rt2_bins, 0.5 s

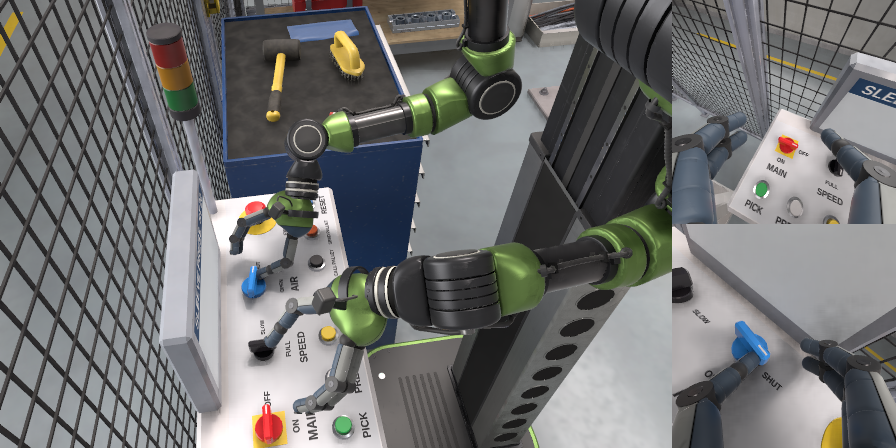R 453 -61 990, 76 33 -57, 60 -70 39, 45, tips 0 -36 145, 12 26 146, -12 27 147. L 392 244 1142, 74 27 -61, 34 -94 0, 81, tips 0 50 146, 12 -49 146, -12 -48 147. Camera 375 541 1734, -9 -66 -75, -99 15 -1

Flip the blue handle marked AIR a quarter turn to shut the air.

0 132 131 129 128 127 143 196 128 128 128 128 128 128 128 128 128 128 129 128 128 128 128 90 128 128 128 128 128 128 128 128 128
